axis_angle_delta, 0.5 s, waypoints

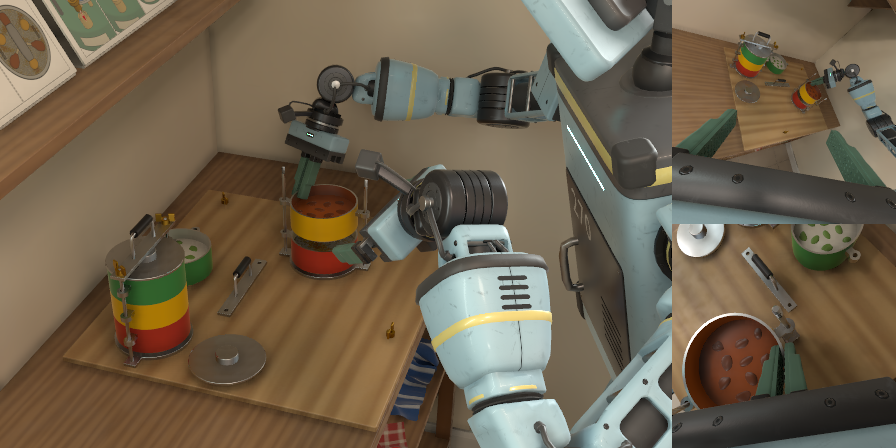R 467 -527 138, 33 33 -88, 67 -74 -3, 5. L 391 71 438, 33 -77 -55, -71 -59 38, 110. Base. Camera 505 1104 1074, -5 -85 -53, -100 6 0

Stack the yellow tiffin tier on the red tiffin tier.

right position: -0.1 0.0 -2.4; rotation: 0.77 0.64 -0.01 0.3; gripper: 0.0
left position: 0.0 0.0 0.0
base: 0.0 0.0 0.0
